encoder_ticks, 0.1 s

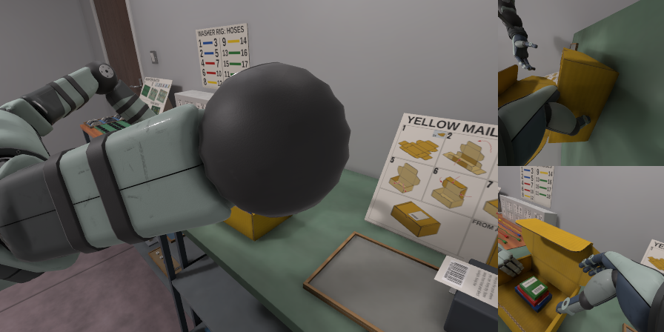R joints 129 56 44 115 13 0 -31, 526 -130 1038, 3 60 -80, 97 19 18, 70, tips 13 -3 105, 18 80 106, 3 81 105, -11 83 102. L joints 114 29 15 98 -29 -10 -110, 535 120 877, 43 -18 -88, -2 98 -21, 3, tips 10 -34 102, 17 -49 105, 3 -50 105, -11 -52 102. Torso joints 728. Base. Camera 109 -563 1317, 57 71 -41, 76 -65 -6
3511,2680,2551,3356,2198,2051,1695,70,13,-3,105,18,80,106,3,81,105,-11,83,102,3349,2375,2218,3160,1713,1940,797,3,10,-34,102,17,-49,105,3,-50,105,-11,-52,102,728,0,0,2048

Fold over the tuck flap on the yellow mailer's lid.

3481,2708,2523,3218,2184,1832,1670,71,13,-3,105,18,80,105,3,80,105,-11,82,102,3318,2370,2220,3140,1712,1941,791,0,19,-70,77,17,-26,92,4,-37,99,-10,-45,100,727,0,0,2048
